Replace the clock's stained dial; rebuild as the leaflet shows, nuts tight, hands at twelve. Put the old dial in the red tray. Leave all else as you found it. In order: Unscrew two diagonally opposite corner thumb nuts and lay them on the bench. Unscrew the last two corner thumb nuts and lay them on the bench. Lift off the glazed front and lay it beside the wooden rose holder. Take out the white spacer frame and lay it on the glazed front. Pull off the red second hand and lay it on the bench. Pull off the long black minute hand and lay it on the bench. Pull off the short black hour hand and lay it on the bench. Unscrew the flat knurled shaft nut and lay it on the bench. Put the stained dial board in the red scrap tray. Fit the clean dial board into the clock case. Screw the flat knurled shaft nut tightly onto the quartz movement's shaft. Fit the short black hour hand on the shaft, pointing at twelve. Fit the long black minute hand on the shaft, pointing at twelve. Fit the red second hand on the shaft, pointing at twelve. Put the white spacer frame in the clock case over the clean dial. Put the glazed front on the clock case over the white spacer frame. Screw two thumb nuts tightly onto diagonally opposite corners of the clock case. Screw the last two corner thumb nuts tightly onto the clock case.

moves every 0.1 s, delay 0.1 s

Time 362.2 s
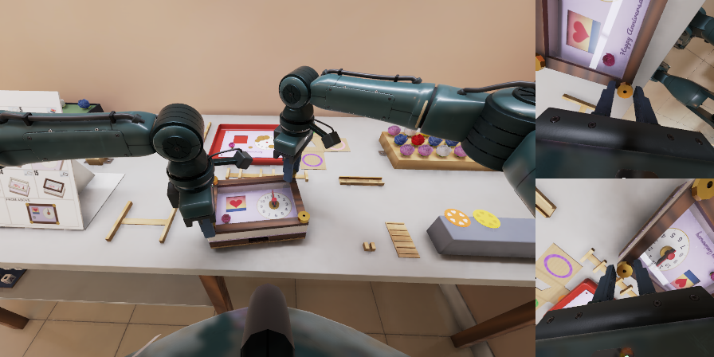C545 R513600352500600500461499408030e575540309 L471599313500600500532500405030e398539295 E500544

R500501500500444500500e500500500 L500501500500444500500e500499500
R500500500500444500500 L500500500500444500500
R500499500500444500500 L500499500500444500500
R500499500500445500500 L500499500500444499500
R500500500500445500500e501499499 L500500500500444499500e498498499
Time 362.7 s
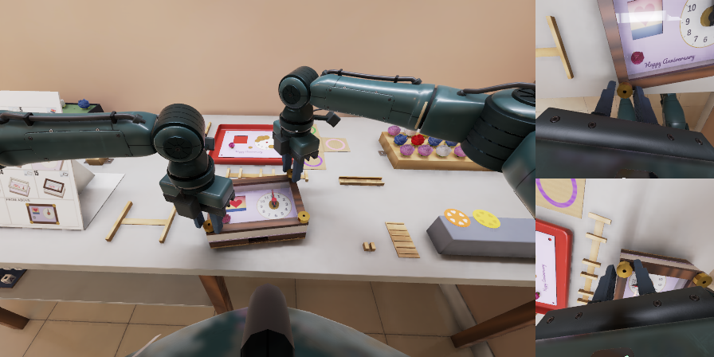C545 R513600352500600500567500426030e575540309 L471598313500600500599500490030e398539295 E500544

R500500500500444499500 L500500500500445500500
R500500500500444499500 L500500500499445500500
R500500500500444500500 L500500500499444499500
R500500500500444500500e499499500 L500500500500444499500e498498499
R500500500500447500500 L500500500500446500500
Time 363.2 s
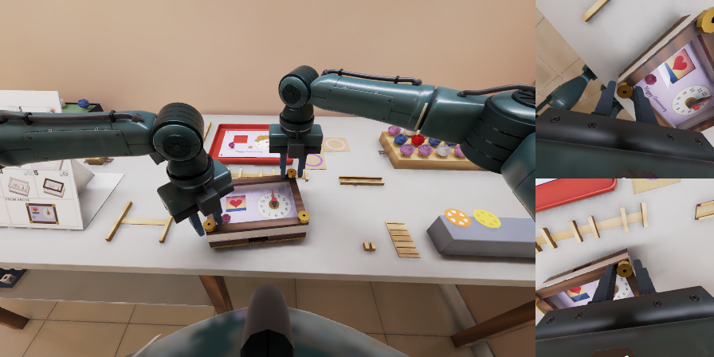C545 R513600352500600500600500509030e575540309 L471598313500600500568500573030e398538295 E500544

R500500500500460500500 L500500500500459500500
R500501500500474500500 L500501500500474500500
R500500500500487500500 L500500500500488500500
hold
hold
